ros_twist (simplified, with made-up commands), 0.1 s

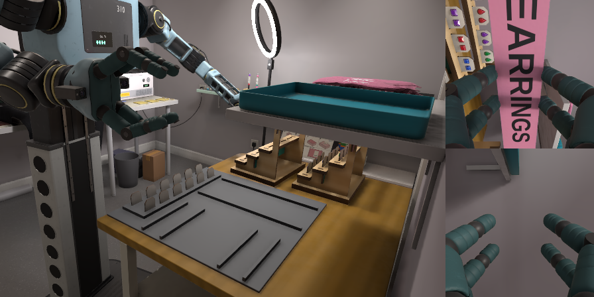R 553 -389 403, 99 14 -1, 1 0 100, 48, tips 18 -32 131, 19 32 131, -19 32 131, -19 -32 131. L 583 406 235, 96 -26 -1, 0 -1 100, 39, tips 18 27 130, 19 -28 131, -19 -28 131, -19 27 130. Base. Camera 785 -735 470, -36 88 -31, 92 40 5

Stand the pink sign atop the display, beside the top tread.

right_twist: {linear: {x: 0.000, y: 0.000, z: 0.000}, angular: {x: 0.00, y: 0.00, z: 0.00}}
right_gripper: {position: 0.048}
right_thumb: {thumb_x: 0.000, thumb_y: 0.000, thumb_z: 0.000}
right_index: {index_x: 0.000, index_y: 0.000, index_z: 0.000}
right_middle: {middle_x: 0.000, middle_y: 0.000, middle_z: 0.000}
right_ring: {ring_x: 0.000, ring_y: 0.000, ring_z: 0.000}
left_twist: {linear: {x: 0.000, y: 0.000, z: 0.000}, angular: {x: 0.00, y: 0.00, z: 0.00}}
left_gripper: {position: 0.024}
left_thumb: {thumb_x: 0.000, thumb_y: 0.000, thumb_z: 0.000}
left_index: {index_x: 0.000, index_y: 0.000, index_z: 0.000}
left_middle: {middle_x: 0.000, middle_y: 0.000, middle_z: 0.000}
left_ring: {ring_x: 0.000, ring_y: 0.000, ring_z: 0.000}
cmd_vel: {linear: {x: 0.000, y: 0.000}, angular: {z: 0.00}}
